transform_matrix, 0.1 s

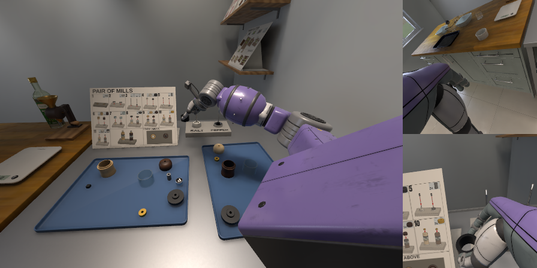R 592 -522 1066, 59 26 -76, 42 -91 1, 22, tips 15 21 124, 14 70 125, 6 46 63, -10 43 55. L 328 498 1136, 0 0 -100, -100 0 0, 96, tips 15 12 123, 21 -106 124, 4 -106 125, -13 -107 122. Base. Head -52 31. Camera 141 -71 1343, 53 -67 -51, -78 -62 0
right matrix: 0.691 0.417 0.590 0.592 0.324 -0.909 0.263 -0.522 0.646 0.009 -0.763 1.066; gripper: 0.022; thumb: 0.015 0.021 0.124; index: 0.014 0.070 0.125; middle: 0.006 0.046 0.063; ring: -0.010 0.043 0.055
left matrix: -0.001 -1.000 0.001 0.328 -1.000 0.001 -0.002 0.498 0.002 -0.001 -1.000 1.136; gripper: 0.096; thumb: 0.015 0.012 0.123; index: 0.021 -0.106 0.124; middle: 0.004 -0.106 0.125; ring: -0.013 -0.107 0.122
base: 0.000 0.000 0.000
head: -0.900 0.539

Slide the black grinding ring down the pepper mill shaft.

right matrix: 0.729 0.293 0.619 0.584 0.233 -0.956 0.177 -0.570 0.643 0.015 -0.765 1.087; gripper: 0.007; thumb: 0.016 0.035 0.121; index: 0.017 0.055 0.122; middle: 0.006 0.045 0.063; ring: -0.010 0.042 0.056
left matrix: -0.001 -1.000 0.000 0.328 -1.000 0.001 -0.002 0.498 0.002 0.000 -1.000 1.136
head: -0.898 0.539
